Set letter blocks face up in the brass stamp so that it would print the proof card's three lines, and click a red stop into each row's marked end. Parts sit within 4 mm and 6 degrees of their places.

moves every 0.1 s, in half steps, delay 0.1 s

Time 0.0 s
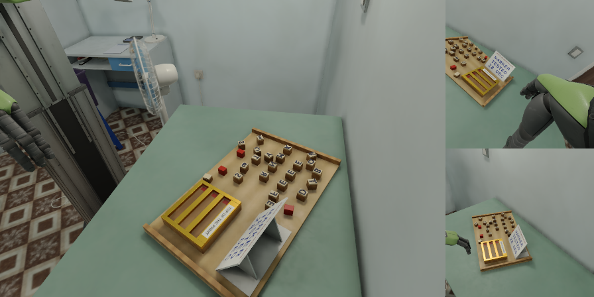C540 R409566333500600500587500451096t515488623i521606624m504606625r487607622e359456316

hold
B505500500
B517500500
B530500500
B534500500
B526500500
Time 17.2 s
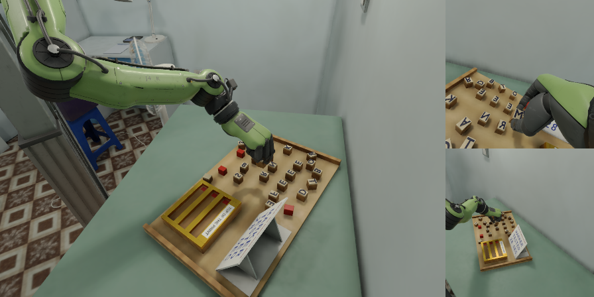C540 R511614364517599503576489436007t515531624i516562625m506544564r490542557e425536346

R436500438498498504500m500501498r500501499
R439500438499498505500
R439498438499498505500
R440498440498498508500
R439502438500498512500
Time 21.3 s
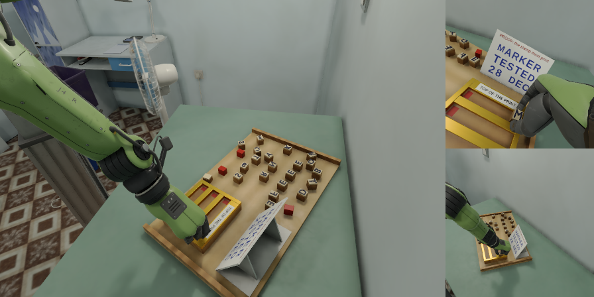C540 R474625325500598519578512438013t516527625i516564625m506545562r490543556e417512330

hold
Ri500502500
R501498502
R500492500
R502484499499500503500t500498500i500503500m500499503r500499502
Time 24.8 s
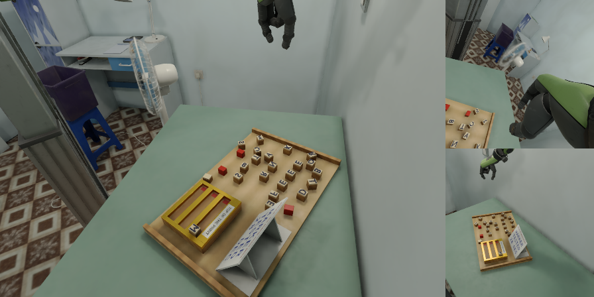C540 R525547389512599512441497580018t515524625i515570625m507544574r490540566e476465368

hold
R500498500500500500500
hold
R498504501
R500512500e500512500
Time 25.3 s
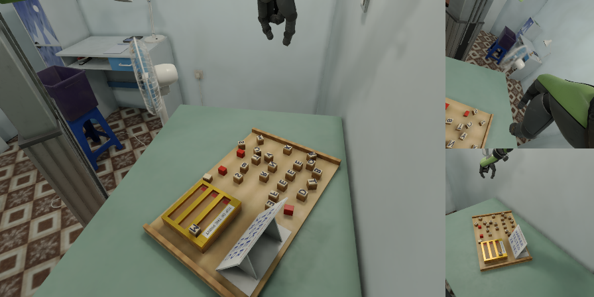C540 R525547389511599513440497580018t515524625i515570625m507544574r490540566e476465368

R500520500e500522500
R502528499e501530502
R500534500e501536502
R500542500e501540502
R500548500e500544500
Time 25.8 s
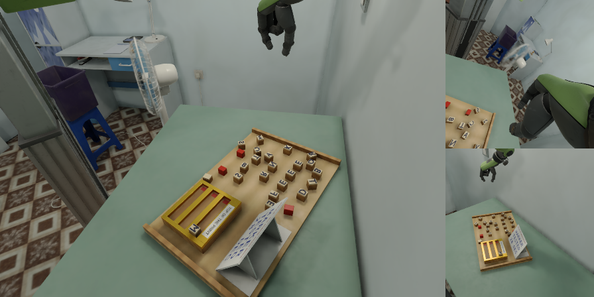C540 R525555389511599513440497580018t515524625i515570625m507544574r490540566e476474368

R500556500e500546500
R501552502e501546502
R501544502e501544502
R501544502e501544502
R500544500e500544500
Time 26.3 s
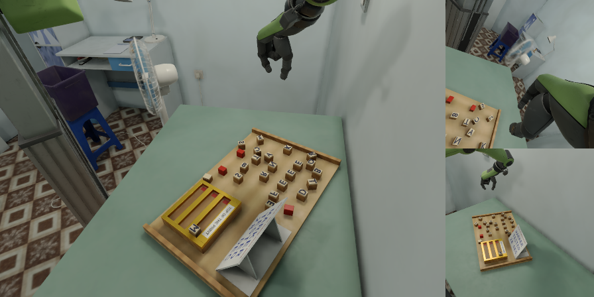C540 R525568389512599512440497580018t515524625i515570625m507544574r490540566e476487368

R500544500e500544500
R501548502e501544502
R501548502e501544502
R502546499e501544502
R502544499e500544500
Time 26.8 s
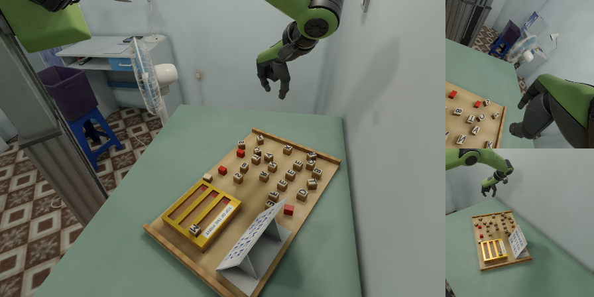C540 R525581389512599512440497580018t515524625i515570625m507544574r490540566e476499368

R501542502e500544500
R501542502e501542502
R501548502e501544502
R500548500e500544500
R500544500e500544500
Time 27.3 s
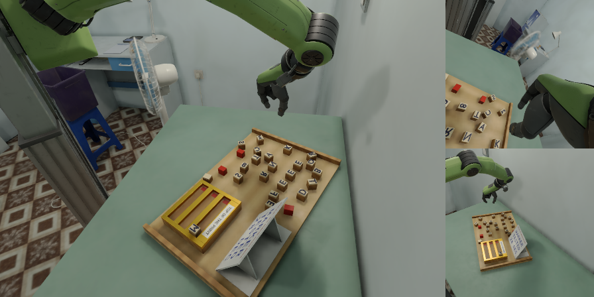C540 R525594389512599512440497580018t515524625i515570625m507544574r490540566e476512368

R502544499e500544500
R503544501e501544502
R501544502e501544502
R501546502e501544502
R500546500e500544500
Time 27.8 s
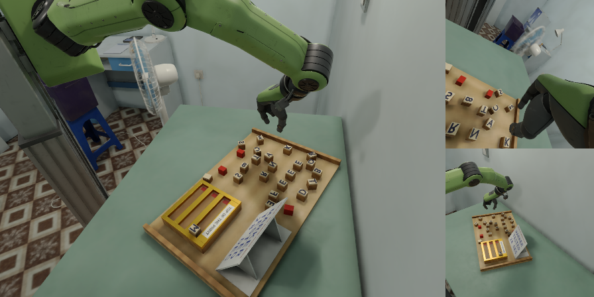C540 R525606389512599512440497580018t515524625i515570625m507544574r490540566e476524368

R500546500e500544500
R500546500e500544500
R501542502e501544502
R503534501e501542502
R502526499e501534502
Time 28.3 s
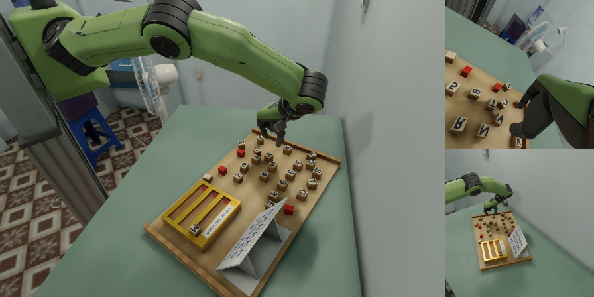C540 R525618389512599512440497580018t515524625i515570625m507544574r490540566e476536368

R500518500e500520500
R498508501e500508500
hold
hold
R500502500
hold
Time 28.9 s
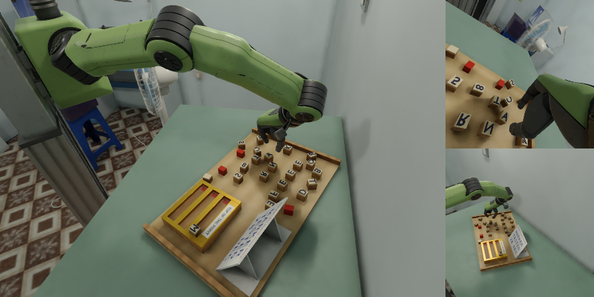C540 R525621389511599513440497580018t515524625i515570625m507544574r490540566e476539368

hold
R495516496500502500500
R492530493499504498500
R493532495
R496526498497502499500
R497520499496500498500
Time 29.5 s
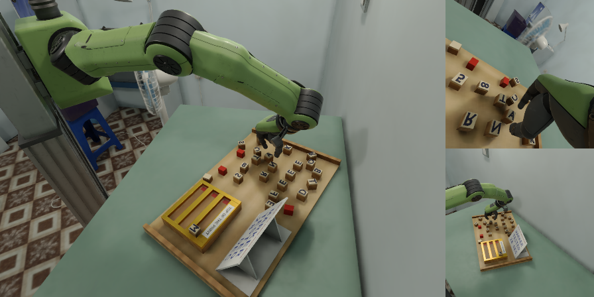C540 R524627388513599512442498581018t515524625i515570625m507544574r490540566e475541367

R498518501498500497500t500505500i500497500
R499514503t500506500i501491501
R498508501
Rt500505500i500495500
R501502502500500500500t500501500i500497499
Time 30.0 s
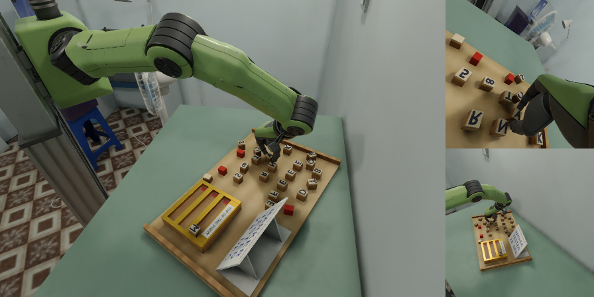C540 R523630388514598510442500581010t515528625i516563626m507544574r490540566e475541367

Rt501508498i501492497m500500499r500500499
R500500500t501513496i502485495m500500497r500500497
Rt502518494i503483494
Rm500500497r500500497
Ri503483494m500500497r500500497
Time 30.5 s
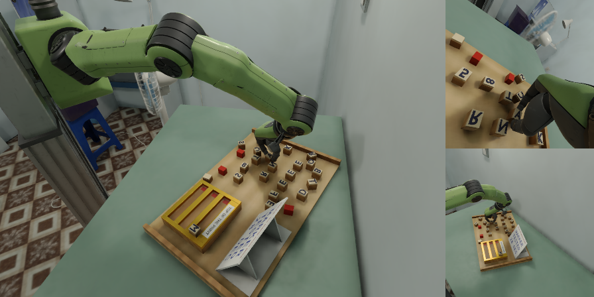C540 R523630388515598510442500581008t515530624i516562625m507544571r490540563e475541367

R500496500t501516495m500500497
R500488500m500500497r500500497e500488500
R500476500e500476500
R498466501m500500497r500501497e500466500
R498460501e500460500
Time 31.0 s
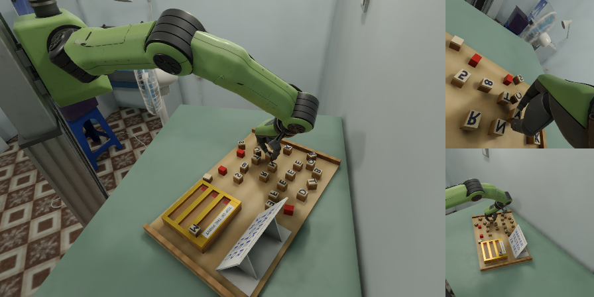C540 R524626388514598510442500581008t515530624i516562625m507544567r490540559e475537367

R498454501e500456500
R498446501m500500497r500501498e500454500
R498446501e500454500
R498452501e500456500
R498454501m500501499r500501499e500456500
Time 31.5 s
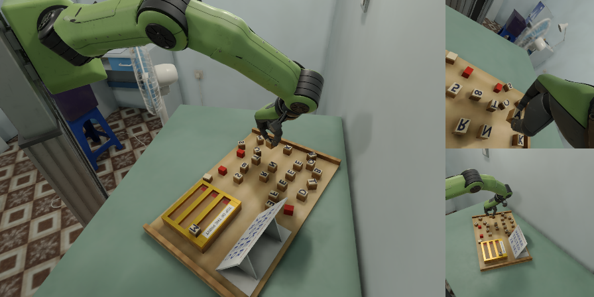C540 R524613388514598511442499581008t515530624i516562625m507544563r490542556e475524367

R498456501e500456500
R497456499e500456500
R497456499e500456500
R498454501e500456500
R498450501e500456500
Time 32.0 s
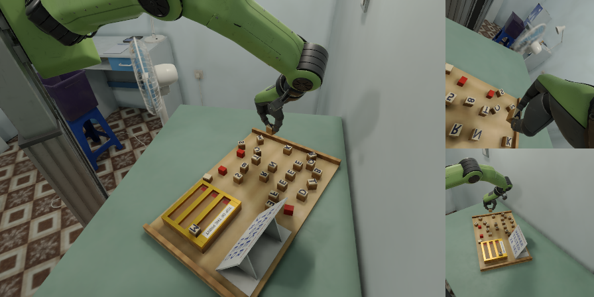C540 R524601388514598510442500581008t515530624i516562625m507545562r490543555e475512367

R498450501e500456500
R498454501e500456500
R497456499e500456500
R497456499e500456500
R498454501e500456500
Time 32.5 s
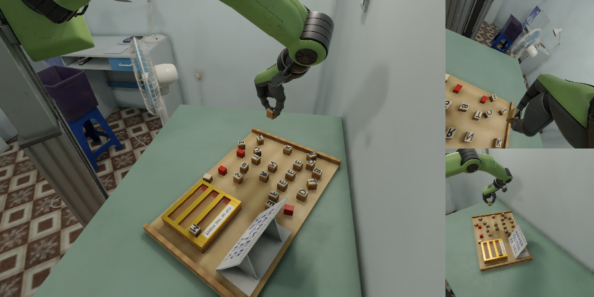C540 R524588388514598511442500581008t515530624i516562625m507545562r490543555e475499367

R498454501e500456500
R498454501e500456500
R497454499e500456500
R497452499e500456500
R498454501e500456500
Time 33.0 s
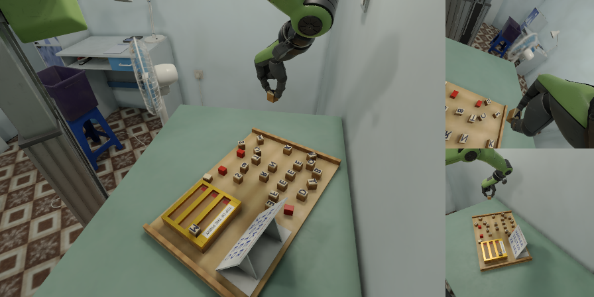C540 R524576388514598511442499581008t515530624i516562625m507545562r490543555e475487367

R498460501e500458500
R498466501e500458500
R498472501e500468500
R500482500e500480500
hold
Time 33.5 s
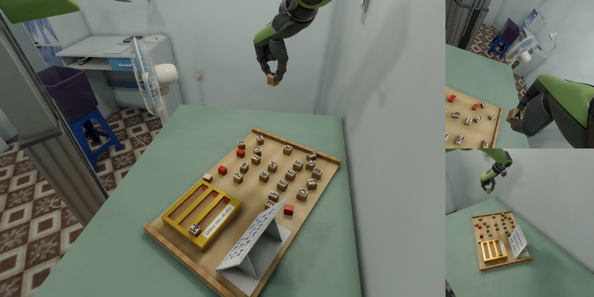C540 R523566388514598510442500581008t515530624i516562625m507545562r490543555e475477367

hold
hold
hold
hold
R500510496497510499500
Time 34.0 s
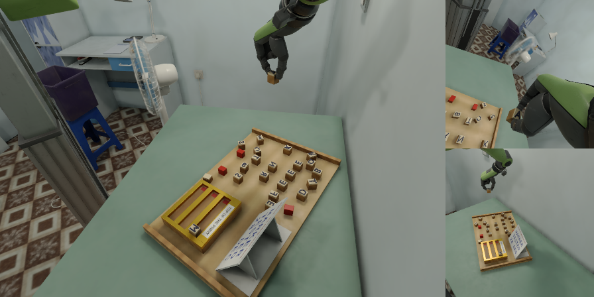C540 R523566388514598510442500581008t515530624i516562625m507545562r490543555e475477367

R499524491497522499500
R499540487496532498500
R501552481495542496500
R500564477494552494500
R499570475493560495500
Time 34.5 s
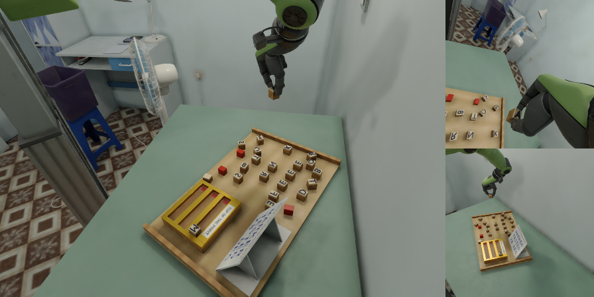C540 R524578383519598500472505596008t515530624i516562625m507545562r490543555e471482359

R497568474493562495500t502517495
R496564472492560493500
R493556472492556493500
R489550474493554492500
R487544473493550492500
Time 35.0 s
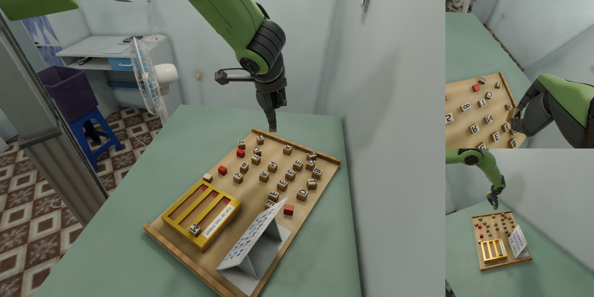C540 R522595375519597483528512595008t515530624i516562625m507545562r490543555e464489350

R485538474494548494500
R482534473494546494500
R480532473493546492500
R476528470493546492500
R473524469493546492500
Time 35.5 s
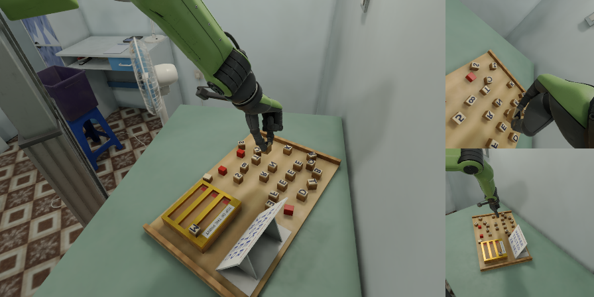C540 R517604367514594470567513573008t515530624i516562625m507545562r490543555e459494345

R469522467493548492500
R466518464495550491500
R461516460496550489500
R453512455496552489500
R447510452495556487500
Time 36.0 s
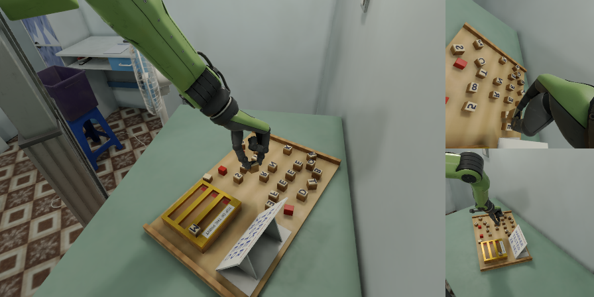C540 R506609356506592461594508534008t515530624i516562625m507545562r490543555e452499340

R441508449496558486500
R437506446499560482500
R432506442501562481500
R429508441504562479500
R432512442509560479500
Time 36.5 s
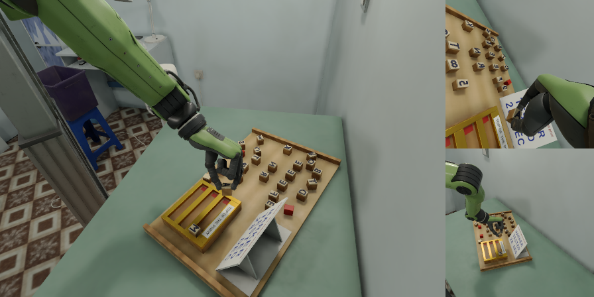C540 R489611341498592461597492477008t515530624i516562625m507545562r490543555e442505334

R442522451514554480500
R454528460518546483500
R464526470519536485500
R474520478515526489500
R487512489509514495500
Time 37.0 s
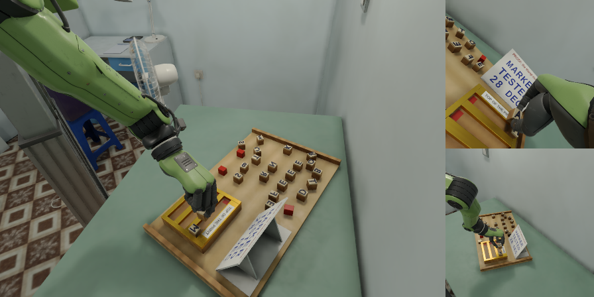C540 R477618331500597476578486439008t515530624i516562625m507545562r490543555e430511330

hold
hold
hold
R500506500501500502500
R500514500504500502500t503517495i502484495
R502518499
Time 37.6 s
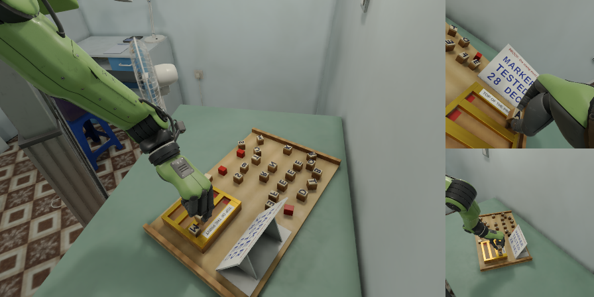C540 R477619330499598478577487438008t515530624i516562625m507545562r490543555e428514330

R500516500501500502500
R501512502
R501508502
R499504503500500500500
R498502504
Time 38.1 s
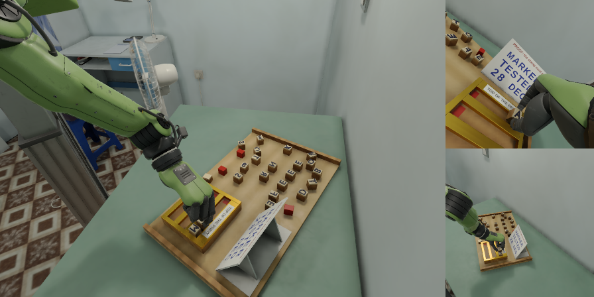C540 R477623330498598479577489438008t516531624i515562626m507545562r490543555e423519330

R496502505501500502500
R495502503
R496504500t500516494i503483494
R496504498
R497504495
